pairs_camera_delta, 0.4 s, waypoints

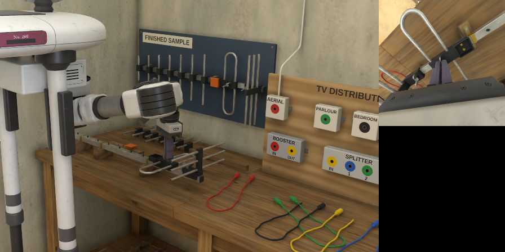R -72 98 1725, -3 96 27, -45 -26 86, 3. Base. Camera 665, 3 -96 -27

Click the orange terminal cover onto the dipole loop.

position x=+0 y=+0 z=+0 rotation rx=+0.0 ry=+0.8 rz=+0.2 grip=+12 | base forward=+0 left=+0 turn_left=+0.0
